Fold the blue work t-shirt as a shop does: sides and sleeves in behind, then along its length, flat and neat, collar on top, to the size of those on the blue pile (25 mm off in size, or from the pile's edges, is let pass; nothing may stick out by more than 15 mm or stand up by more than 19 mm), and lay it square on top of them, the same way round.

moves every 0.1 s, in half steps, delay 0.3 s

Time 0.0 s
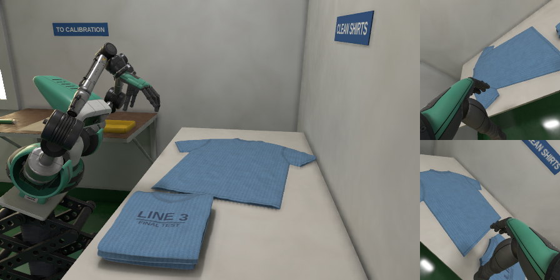C519 R439566541501600500600499504096t515488623i521606624m504606625r487607622l472604602e397567472 L426580617500600500400500495096t515512623i521394624m504394625r487393622l472396602e375585677

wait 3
R500502500e498494495 L500502500e495496502
Re497490492 Le491492505
Re495486491 Le489488506
Re495488491 Le487488506
Re494484489 Le484486507
Re492480488 L500502500e484482509
R500500500e490476487 Le481478510
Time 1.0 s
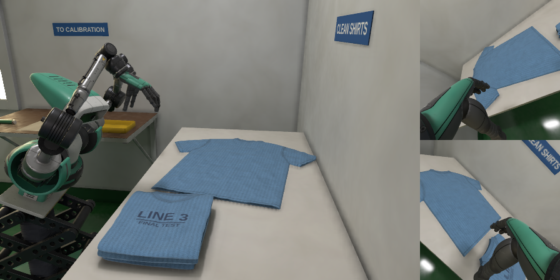C519 R439566541501600500600499504096t515488623i521606624m504606625r487607622l472604602e396564470 L426580617500600500400500495096t515512623i521394624m504394625r487393622l472396602e373583678

Re491476486 Le479478509
Re488474487 Le477476508
Re488472487 L500502500e475472509
Re488470487 Le475470509
Re486466486 Le475468509
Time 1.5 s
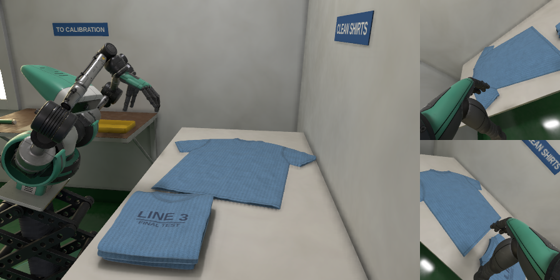C519 R439566541501600500600499504096t515488623i521606624m504606625r487607622l472604602e394558467 L427580617500600500400500495096t515512623i521394624m504394625r487393622l472396602e368577680

Re486464486 L498502499e475468509
Re486464488 L498502499e474464507
R500502500e486464488 Le474464507
Re485464490 Le476464506
Re487464490 Le476464506
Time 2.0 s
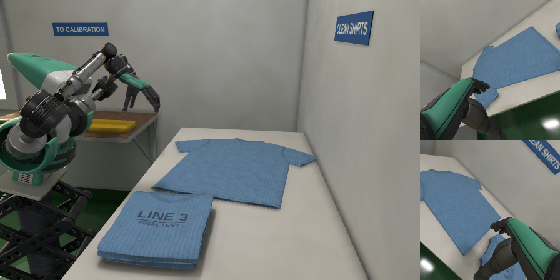C519 R439566541501600500600499504096t515488623i521606624m504606625r487607622l472604602e390549464 L427580617500600500400500495096t515512623i521394624m504394625r487393622l472396602e362568682

Re488464493 L498500499e479464504
Re488464493 Le479464504
R498500499e490466494 Le481464503
Re490464494 Le481464503
Re489462496 L498500499e481462503
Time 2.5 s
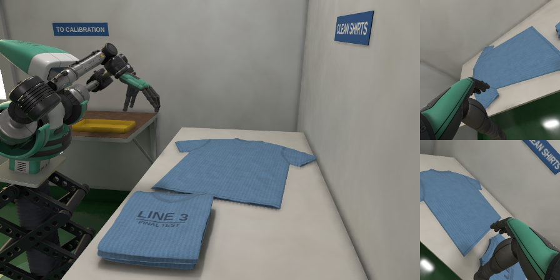C519 R439566541500600500600500504096t515488623i521606624m504606625r487607622l472604602e387539461 L427580617500600500400500495096t515512623i521394624m504394625r487393622l472396602e356559683

Re489462496 Le481460503
Re491464496 Le482460501
Re492464499 L498498499e485462500
R500500500e492466499 Le487464501
Re494470500 Le489468500
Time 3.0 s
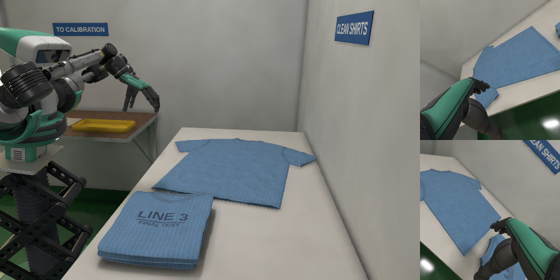C519 R439566541500600500600500504096t515488623i521606624m504606625r487607622l472604602e384530460 L427580617500600500400500495096t515512623i521394624m504394625r487393622l472396602e352548684

Re496474499 Le491470501
R498498499e496470499 Le491468501
Re494464500 Le491460501
Re496466500 L498498499e492462499
Re497472501 L498498499498500499500e494470500
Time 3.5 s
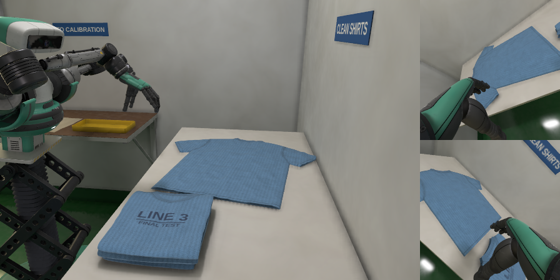C519 R439566541500600500600500504096t515488623i521606624m504606625r487607622l472604602e382522460 L427580617500600500400500495096t515512623i521394624m504394625r487393622l472396602e349540684

Re497478501 Le494476500
Re497482501 Le496480499
R500498500e499486502 Le498482499
Re500486500 L500496500e498484499
Le498486499
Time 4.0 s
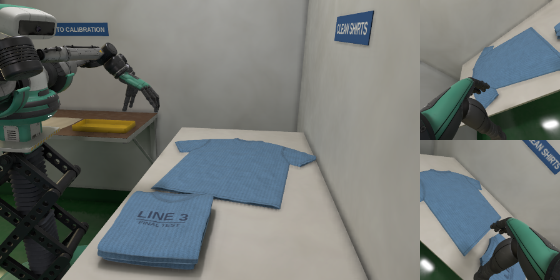C519 R439566541500600500600500504096t515488623i521606624m504606625r487607622l472604602e381515460 L426580617501600499400501495096t515512623i521394624m504394625r487393622l472396602e348532683

hold
Re499494502 L499498502e500496500
L500496500
hold
hold
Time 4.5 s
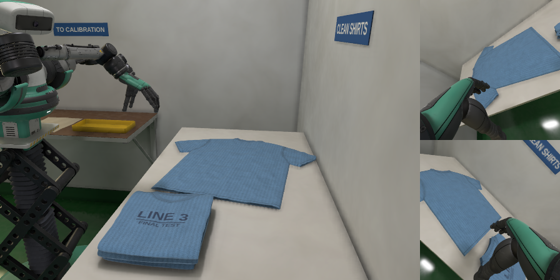C519 R439566541500600500600500504096t515488623i521606624m504606625r487607622l472604602e382513460 L426580617501600499400501495096t515512623i521394624m504394625r487393622l472396602e348529683

hold
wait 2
B502501497
B507505491
B514509483
B522513474
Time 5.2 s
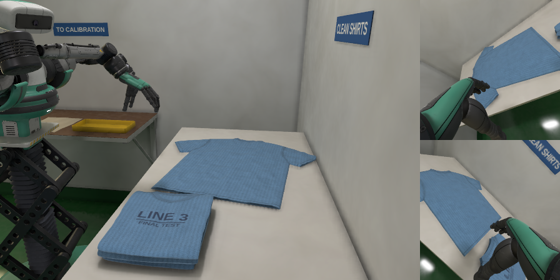C519 R439566541500600500600500504096t515488623i521606624m504606625r487607622l472604602e381512460 L426580617501600499400501495096t515512623i521394624m504394625r487393622l472396602e348529683

B528517467
B533520460
R504500501 B537522455
B540524451
B542525450
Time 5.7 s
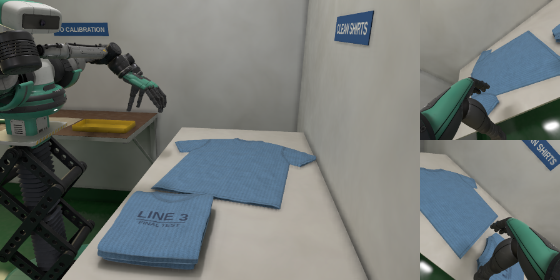C519 R447566537501600500600499495096t515488623i521606624m504606625r487607622l472604602e383512462 L441580614501600499400501504096t515512623i521394624m504394625r487393622l472396602e372529687

B542525449
B542524449
B540524451
B537522455
B532520461
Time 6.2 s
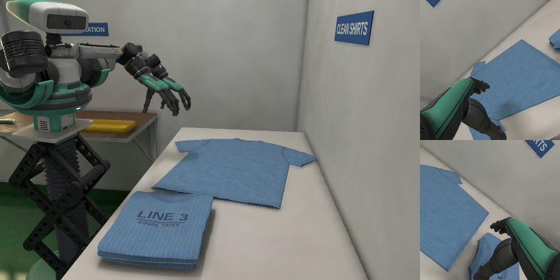C519 R462566527500600500597500477096t515488623i521606624m504606625r487607622l472604602e386512465 L470580604501600499402501522096t515512623i521394624m504394625r487393622l472396602e416529688

B527516467
B521513474
B515509482
B508505490
hold
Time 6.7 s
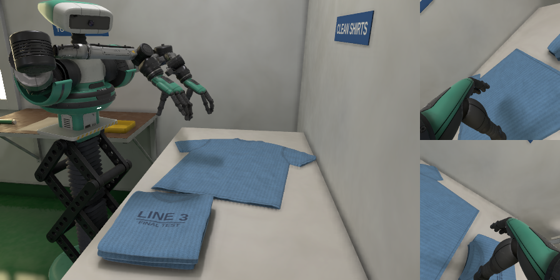C519 R474566517500600500593500463096t515488623i521606624m504606625r487607622l472604602e388512466 L493580592500600499407500536096t515512623i521394624m504394625r487393622l472396602e449529683

hold
hold
hold
hold
hold
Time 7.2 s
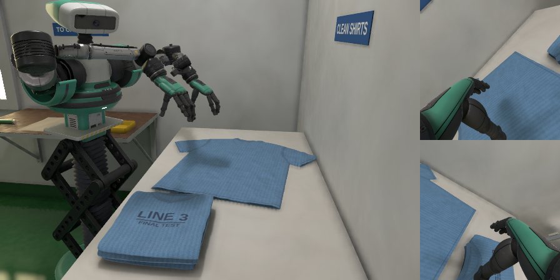C519 R475566515500600500592500461096t515488623i521606624m504606625r487607622l472604602e389512466 L496580589501600499407501538096t515512623i521394624m504394625r487393622l472396602e453529683

hold
hold
R497500501 L497498503m500501500r500501500
R495506507t500506501i500494501m500494500r500494500l500496502 L494500515t500494501i500506501m500506500r500506500l500504502
R491516512t500511501i500489501m500488500r500488500l500491504 L489502528t500489501i500511501m500512500r500512500l500509504
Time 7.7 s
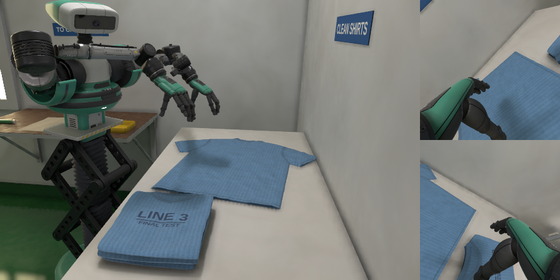C519 R475566515500600500592500461096t515488623i521606624m504606625r487607622l472604602e389512466 L496580589500600499407501538096t515512623i521394624m504394625r487393622l472396602e453529683

R487522516500498500500t500511501i500488501m500488500r500488500 L483504538t500488501i500512501m500512500r500512500
R484526517t500512500i500488500m500488500r500488500 L480504546500498500500t500487500i500512500m500512500r500512500
R481530520t500512500i500489500m500488500r500488500l501494503 L477506551t500488500i500511500m500512500r500512500l501506503
R480532522t500512500i500489500m500488500r500488500l501490503 L475506557t500488500i500511500m500512500r500512500l501510503
R481536525500498500500t500507500i500495500m500493500r500493500l501490502 L473508562t500498500i500501500m500503500r500506500l501510502
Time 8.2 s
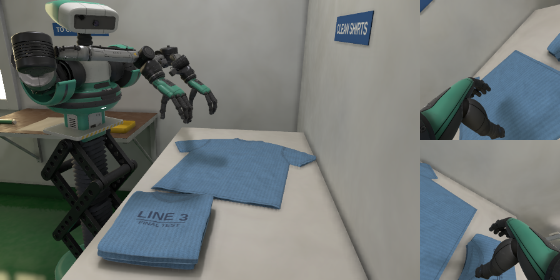C519 R473569517500600500592500462080t515499624i521593626m504594625r488594622l472596606e389514466 L493580595501600499407501538079t515500624i521407626m504406625r488406622l472404606e446533689

R482538523t500509500i500496500m500498500r500495500l500491501 L479508552500498500500t500490500i500504500m500501500r500504500l500509501
R487526516500498500500t500501500m500498500r500498500l500499500 L491506529t500499500i500502500m500502500l500501500
Rt500503500i500496500m500496500r500497500l500496500 Lt500497500i500504500m500505500r500504500l500504500
Rt501510499i500494499m500496499 Lt500499500i500504500m500505500
Rt500501500i500498500m500498500l500498500 Lt500490499i500505500m500502500
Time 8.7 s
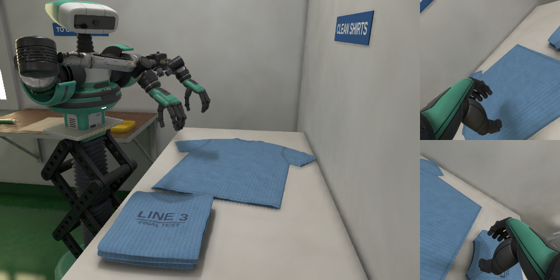C519 R468578523500600500593500463052t515514624i521581626m504582625r488581622l473584609e392516466 L487583609501600499407501536055t515487625i521417626m504416625r488418622l473416609e430540698

R500500500t500506500i500496500m500497500l500499500 L500500500t500499500i500502500m500502500
R496506505t499496500i500501500m500499500 L505512504t500494499i500504499m500503499
R492514510i500501500e505496504 L510526506t500503500i500499500m500501500
R488522513m500501500 L513540510i500499500
R488526514500498500500 L516546515
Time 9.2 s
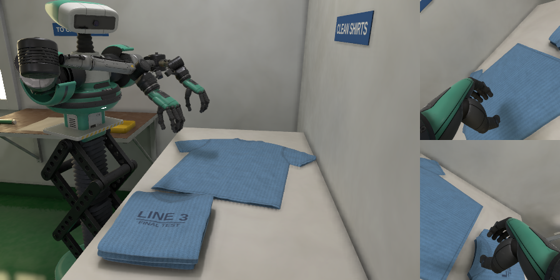C519 R468579523501600500593500463042t515519624i521576625m504577625r488579622l473581609e392516466 L488583609501600499407501536044t515482624i521423626m504422625r488422622l473420609e430540698

R487532516 L515552521500498500500
R484536519500498500500 L514556525
R484540519500498500500 L509562532500498500500
R484544519 L505564541500498500500e468514509
R484548519500498500500 L499566551e454518514
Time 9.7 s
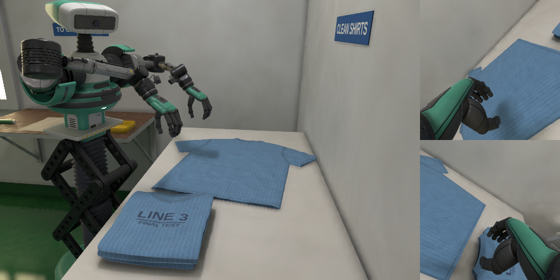C519 R465586527500600500593500464047t515516624i521578625m504578625r488579622l473580609e394518467 L491595613500600499407500536046t515483624i521422625m504422625r488422622l473420609e428542699

R483550521 L492564557500498500500
R484552519500498500500 L486560563
R484556517500498500500e520520508 L478556566500498500500
R487558516 L470552570500498500500e434494510
R488558514500498500500 L465546572500496500500e430486509
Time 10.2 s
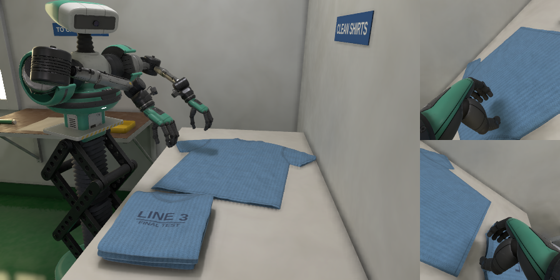C519 R461598532500600500594500465047t515516624i521578625m504578625r488579622l473580609e400524469 L491612626500600500406500534046t515483624i521422625m504422625r488422622l473420609e416545702

R489558511 L460540572e427484505
R490556509500498500500 L455534568e426484501
R493554508500498500500 L453528563502498501500e432480499
R493552506500496500500 L453524559e439478495
R495548507 L453520552500498500500
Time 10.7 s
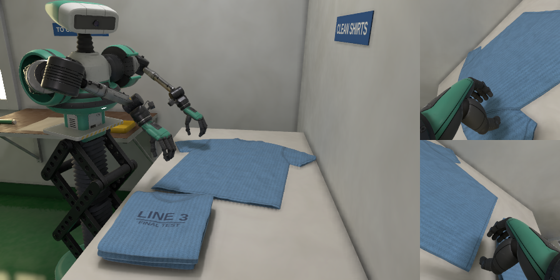C519 R458614536500600500594500467047t515516624i521578625m504578625r488579622l473580609e405531472 L482624644500600500405500533046t515483624i521422625m504422625r488422622l473420609e398542703

R497544503 L455518549
R497540503 L457514543
R497536501500498500500 L462510536500498500500
R497530501 L467508530
R500524500 L471508523
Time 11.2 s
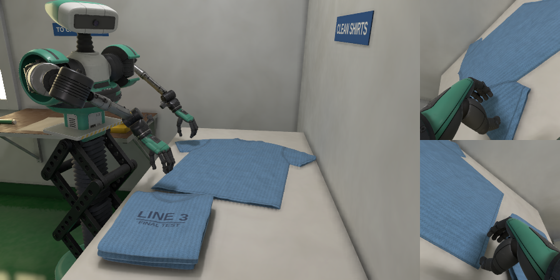C519 R456626537500600500595500469047t515516624i521578625m504578625r488579622l473580609e408539474 L470630659500600500405500531046t515483624i521422625m504422625r488422622l473420609e384535701

L481504514
R500504500
hold
hold
R501506498 L505506498
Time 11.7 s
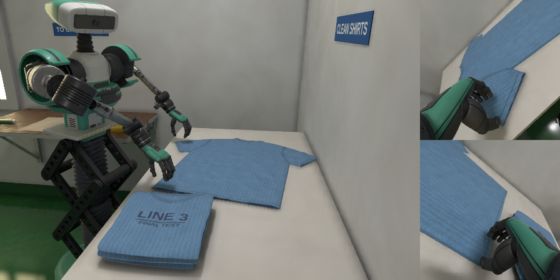C519 R456632537500600500595500470047t515516624i521578625m504578625r488579622l473580609e409542475 L462632665500600500405500531046t515483624i521422625m504422625r488422622l473420609e380531700

R501514496 L509516495
R502522494e503508503 L509524493
R504526495e506510507 L509526495
R501524498 L506524496
R500520500 L503520497
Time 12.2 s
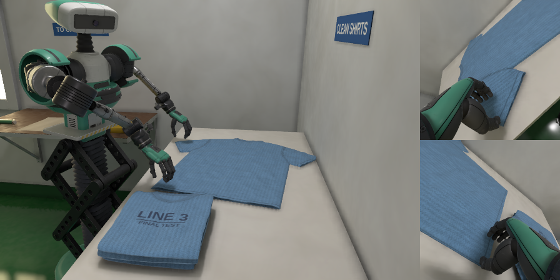C519 R456634537500600500595500470047t515516624i521578625m504578625r488579622l473580609e409543475 L463634664500600500405500531046t515483624i521422625m504422625r488422622l473420609e381534701

L501512498
hold
hold
hold
R501502498 L500500500
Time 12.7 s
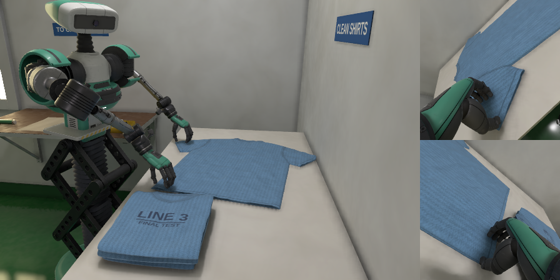C519 R457639536500600500595500470047t515516624i521578625m504578625r488579622l473580609e409546476 L465639663500600500405500531046t515483624i521422625m504422625r488422622l473420609e382539701

R500504500 L500502500
R500504500 L500504500
R500504500 L500504500
R500506500 L500504500
R498506499 L500506500
R498504499 L500506500
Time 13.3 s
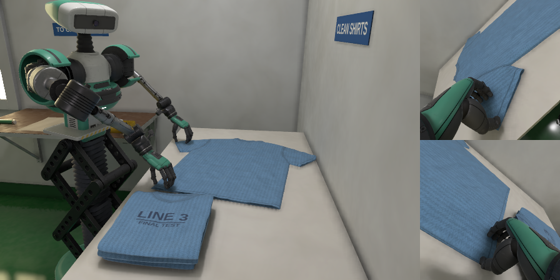C519 R457640536500600500595500470047t515516624i521578625m504578625r488579622l473580609e409546476 L465640663500600500405500531046t515483624i521422625m504422625r488422622l473420609e382540701

R500504500 L499504502
R500506500 L499504502
R500506500 L500506500
L501506498
hold
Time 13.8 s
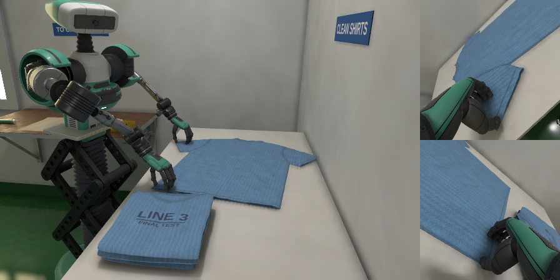C519 R457641536500600500595500470047t515516624i521577625m504578625r488579622l473580609e409547476 L465642663500600500405500531046t515483624i521422625m504422625r488422622l473420609e383541701

Lt500501500
hold
Rm500501501
hold
Lt500500501m500499501
hold
Rt500505500i500496500m500495500r500495500l500495500 Lt500495500i500505500m500504500r500505500l500505500
R503504499500500500500 L503506499m500505500
R503504497i500495500r500495500l500495500 L504506500500500500500t500495500i500505500m500505500r500505500l500505500
R503506499501500498500t500504500i500495500m500495500r500495500l500495500 L504504500t500495500i500505500m500505500r500505500l500505500
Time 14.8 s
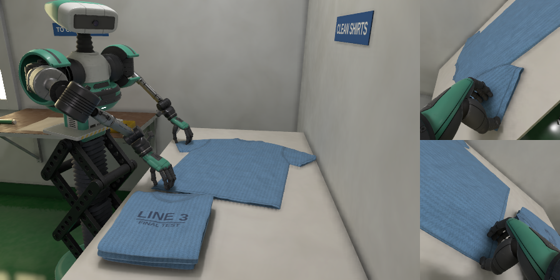C519 R457641536501600500595499470045t515516624i521577625m504577625r488578622l473579609e409547476 L465642663500600500405500531045t515484625i521423625m504423625r488423622l473421609e383541701

R504506500i500495500r500495500l500495500 L504504500i500505500m500505500r500505500l500505500
R505504498t500504500i500495500m500495500r500495500l500495500 L504504500t500495500i500505500m500505500r500505500l500505500
R506504496t501504500i500495500m500495500r500495500l500495500 L505504498t501495500i500505500m500505500r500505500l500505500
R506504496498500499500t501505500i500495500m500495500r500495500l500495500 L505506498t501494500i500505500m500505500r500505500l500505500
R505506498i500495500m500495500r500495500l500495500 L505506498t501494500i500505500m500505500r500505500l500505500
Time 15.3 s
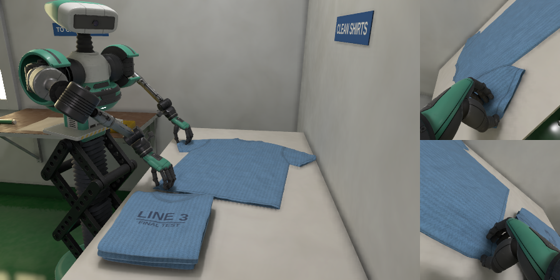C519 R458641536502600500595498470034t514521624i521570625m504570625r488569622l473571609e409547476 L466642663501600500405500531033t514479625i521431625m504431625r488431622l473429609e383542701

R507506499t500505500i500495500m500495500r500495500l500495500 L504504500t500494500i500505500m500505500r500505500l500505500
R508504497t500505500i500495500m500495500r500495500l500495500 L506504500t500494500i500506500m500505500r500505500l500505500
R508504497t500505500i500495500m500495500r500494500l500495500 L507504499t500494500i500506500m500505500r500505500l500505500
R505504498t500506500i500495500m500495500r500494500l500495500 L507504499t500493500i500506500m500505500r500505500l500505500
R505504498t500506500i500495500m500495500r500494500l500495500 L507506499t501493500i500506500m500505500r500505500l500505500
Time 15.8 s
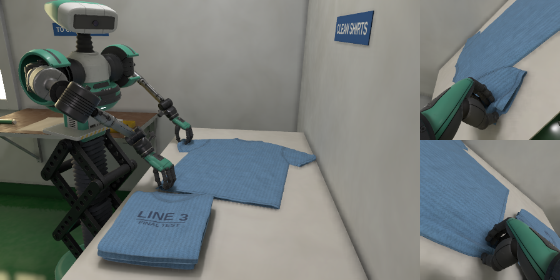C519 R460641535502600499595497470022t515526624i521563625m504562625r488561622l473563609e410547476 L468642662500600500405500531019t515472625i521438626m504438625r488439622l473437609e385543701

R505504498t500506500i500495500m500495500r500494500l500495500 L504504500t501493499i500507499m500505500r500505500l500505500
R507506499t500506500i500494500m500495500r500494500l500495500 L504504500t501492499i500507499m500505500r500505500l500505500
R505504498t500507500i500494500m500495500r500494500l500495500 L504504500t500493499i500506499m500505500r500506500l500505500
Rt500508500i500494500m500495500r500495499l500495500 Li500505499m500505500r500506500l500505500
Rt500502499i500493498m500494499l500496500 L500506500t500499500i500505499m500505500l500504500
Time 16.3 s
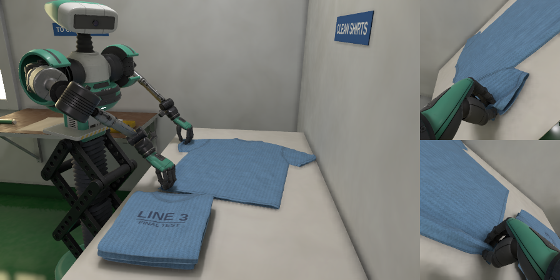C519 R461641535503600499595497470009t515531625i521555626m504555626r488552622l472555609e410547476 L469642662500600500405500531002t515464625i521447626m504446625r488447622l472445609e386543702

Rm500494499 L500506500t500496499i500502499m500501499
Rt501514496i500495498m500497498r500499500 L499506502500498500500t501483494i499508497m500504498
Rt503528491i499490496m500496497 Lt503469487i498515493m501507496
R500504500t505540483i498485492m501493495 L499504502t505461481i498519491m501510495
Rt505540481i497483492m501493496 Lt505462481
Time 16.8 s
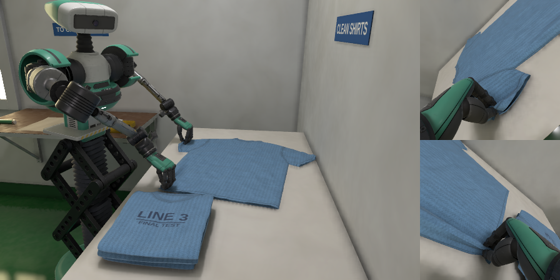C519 R462641535503600499595497470001t514531625i521547624m504549625r488547621l472549609e410547476 L470642661501600500405501530000t515464625i521450625m504449625r488453622l472451609e386544702

Rt505538481i497481491m501493496 Lt505463481m501510495
Ri497480490 Lt506463481i497520490m501511494
Rm500492496
hold
hold
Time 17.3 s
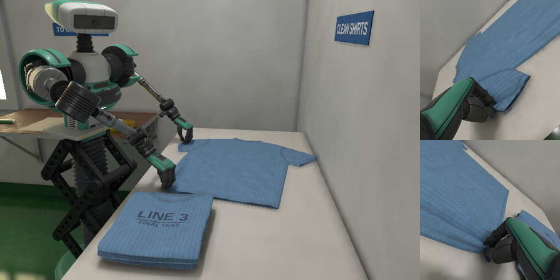C519 R462641535502600499595497470000t514537625i521549625m505549624r488547621l472549609e410547476 L470642662501600500405501530000t514460625i521450626m504449625r488453622l472451609e386544701

L499504502
Lm503511495
hold
hold
Li498522490m499512494
hold
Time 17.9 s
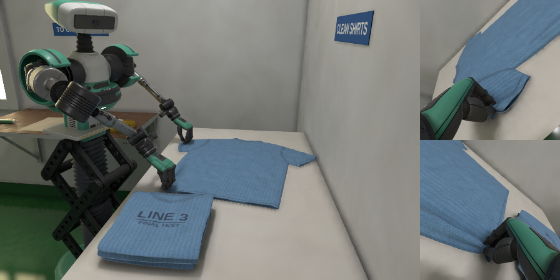C519 R462641535503600499595497470000t514538625i521550626m503549624r488547621l472549609e410547476 L470642662501600500405501530000t514459625i521449626m505449626r488453622l472451609e386544701

hold
hold
hold
hold
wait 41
R503500499501502503500 L501494503
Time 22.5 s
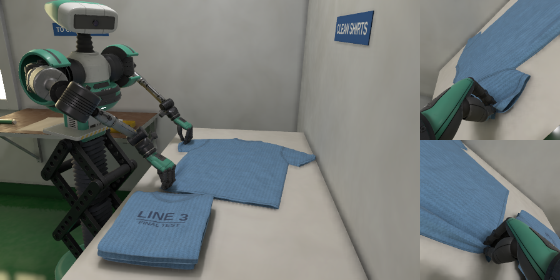C519 R462641535503600499595497470000t514538625i521550626m503549624r487547621l472549609e410547476 L470642661501600500405501530000t514459624i521449626m506448626r488453622l472451609e386544701

R503498499 L502482501501500503500
R503494499501500503500 L504472500
R503490499500500504500 L506466496501502503500
R503488499502500505500 L508462497
R503490499502500505500 L510460496501500503500
R505490498502500505500 L515460495
R507488499502500505500 L520458493500500504500
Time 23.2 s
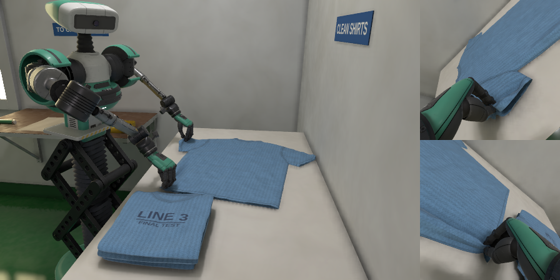C519 R462640535499600500595500469000t514538625i521550626m503549624r487547621l472549609e410546476 L471635661499600501405499531000t514459624i521449626m506448627r488453622l472451609e387538702

R508486497502500505500 L525456493500500504500e514484501
R508486497502500505500 L530456490500500504500e516490502
R510488497501500507500 L535454488501500503500
R510488496501500507500 L540456486503500503500
R513486494501500507500 L547458484503500503500
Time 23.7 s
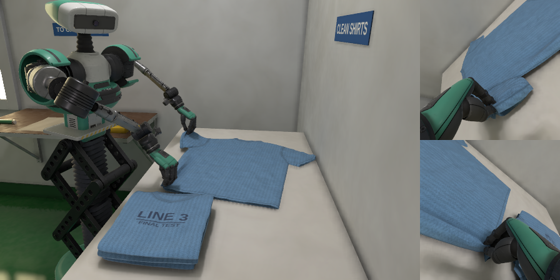C519 R463637534495600502595506469000t514538625i521550626m503549624r487547621l472549609e409543475 L475624660496600501405496530000t514459624i521449626m506448627r488453622l472451609e390533702

R516488493501500507500 L552460482500500504500
R517488496503500508500 L557462482500500504500
R517490496503500508500e505484504 L561466481
R518490492501500507500 L566470479503500503500
R517492494502500505500 L565476478
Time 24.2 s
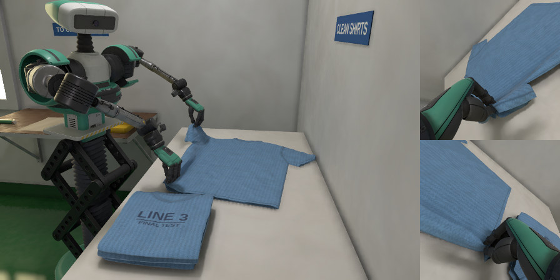C519 R466634533488599503595512470000t514538625i521550626m503549624r488547621l472549609e410540475 L487613656493600502405493530000t514459624i521449626m506448627r488453622l472451609e401533703

R512496496 L543486485
R505498498501500503500 L517494494500500500500
hold
hold
hold
